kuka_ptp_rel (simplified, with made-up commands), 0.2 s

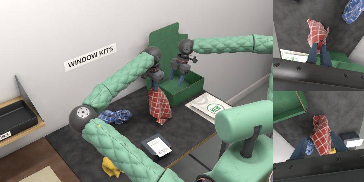R joints -41 125 52 112 124 -72 -42, 693 -277 243, 4 27 -96, -100 6 -2, 63. L joints 108 18 -86 97 108 -92 -9, 703 -124 262, 0 -9 -100, 100 1 0, 11. Torso joints 491. Base. Camera -289 776 1223, 63 -50 -59, -62 -78 -2

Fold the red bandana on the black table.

R: PTP_REL {A1 0.47, A2 -3.71, A3 0.69, A4 0.31, A5 1.96, A6 1.13, A7 -0.25}
R: GRIP(70.6)
L: PTP_REL {A1 1.31, A2 0.21, A3 0.96, A4 -1.29, A5 1.35, A6 -1.62, A7 -0.92}
L: GRIP(5.3)
